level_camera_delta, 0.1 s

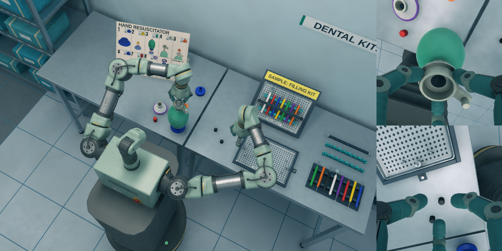R 306 1503 725, 0 100 1, -96 0 -27, 35, tips 0 -26 146, 22 13 146, -22 13 147. L 6 1415 868, -5 100 -4, 91 6 42, 42, tips 0 27 144, 26 -16 146, -25 -17 147. Base. Camera 1673, 3 89 46, 100 -4 0

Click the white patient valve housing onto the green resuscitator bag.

R500500500500500500501t500500500i500500500m500500500 L499503500500500500485t500486494i480512489m520513489
